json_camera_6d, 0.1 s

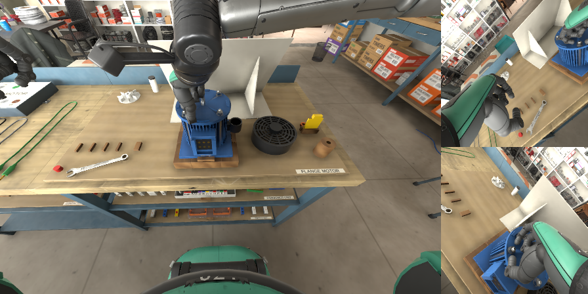R -81 -80 365, 0 62 78, -40 -72 57, 14, tips 17 26 107, 18 67 108, 6 43 73, -9 40 62, -22 40 56. L -338 -88 243, 0 63 78, -15 77 -62, 11, tips 17 -28 107, 18 -66 108, 6 -43 74, -10 -40 66, -22 -39 59. Base. Head -2 43. Camera 411, 0 -63 -78
{"right": {"position": [-0.081, -0.080, 0.365], "rotation": [-0.917, 0.310, -0.251, -0.399, -0.717, 0.571], "gripper": 0.014, "thumb": [0.017, 0.026, 0.107], "index": [0.018, 0.067, 0.108], "middle": [0.006, 0.043, 0.073], "ring": [-0.009, 0.040, 0.062], "little": [-0.022, 0.040, 0.056]}, "left": {"position": [-0.338, -0.088, 0.243], "rotation": [0.989, 0.116, -0.091, -0.148, 0.771, -0.619], "gripper": 0.011, "thumb": [0.017, -0.028, 0.107], "index": [0.018, -0.066, 0.108], "middle": [0.006, -0.043, 0.074], "ring": [-0.010, -0.040, 0.066], "little": [-0.022, -0.039, 0.059]}, "base": [0.000, 0.000, 0.000], "head": [-0.034, 0.749]}

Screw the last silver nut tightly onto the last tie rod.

{"right": {"position": [-0.082, -0.081, 0.364], "rotation": [-0.913, 0.311, -0.262, -0.407, -0.716, 0.567], "gripper": 0.013, "thumb": [0.017, 0.028, 0.107], "index": [0.017, 0.067, 0.108], "middle": [0.007, 0.043, 0.074], "ring": [-0.010, 0.040, 0.064], "little": [-0.021, 0.040, 0.058]}, "left": {"position": [-0.339, -0.087, 0.243], "rotation": [0.989, 0.116, -0.092, -0.148, 0.772, -0.619], "gripper": 0.011, "thumb": [0.017, -0.028, 0.107], "index": [0.018, -0.065, 0.108], "middle": [0.006, -0.043, 0.074], "ring": [-0.010, -0.040, 0.066], "little": [-0.021, -0.039, 0.059]}, "base": [0.000, 0.000, 0.000], "head": [-0.033, 0.749]}
